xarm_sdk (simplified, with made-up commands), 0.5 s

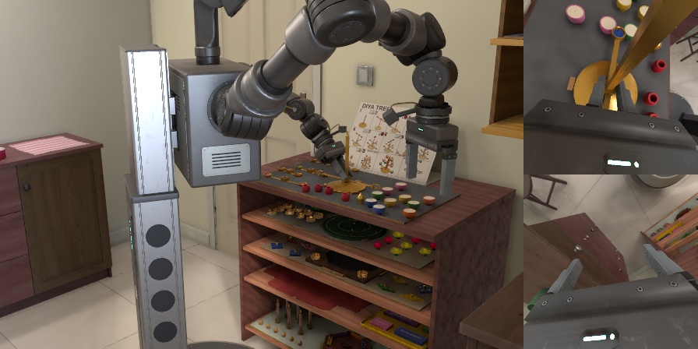R 382 -495 271, 0 0 -100, 0 100 0, 110. L 565 240 53, 32 -63 -71, -89 -46 0, 21. Base. Camera -263 -1435 619, 29 91 -29, 95 -30 -2
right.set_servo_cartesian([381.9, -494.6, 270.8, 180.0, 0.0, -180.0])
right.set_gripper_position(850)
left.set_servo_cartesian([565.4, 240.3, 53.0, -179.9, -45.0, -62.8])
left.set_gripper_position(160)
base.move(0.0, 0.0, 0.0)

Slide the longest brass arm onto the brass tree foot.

right.set_servo_cartesian([381.6, -494.7, 270.8, 180.0, 0.0, -180.0])
left.set_servo_cartesian([565.4, 239.3, 52.8, -180.1, -45.0, -62.8])
left.set_gripper_position(245)
